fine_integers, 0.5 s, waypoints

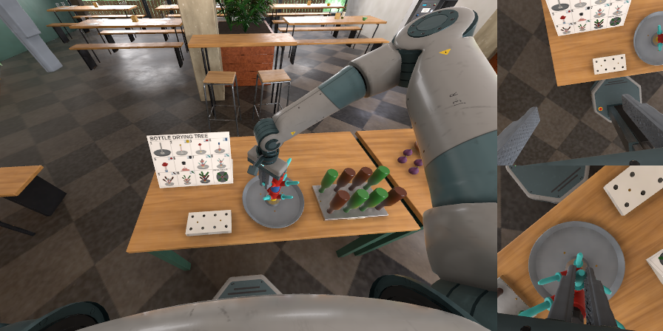R 487 -95 270, 5 -5 -100, 71 71 0, 14. L 447 359 723, 0 0 -100, 0 -100 0, 128. Base. Camera 132 -4 819, 64 -5 -77, -7 -100 0
48740,-9501,27026,11793,28446,-404,1364,44748,35927,72275,31398,16,-31,12800,0,0,0

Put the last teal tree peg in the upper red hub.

49378,-10179,25722,11789,28438,-426,0,44748,35939,72281,31407,15,-25,12800,0,0,0
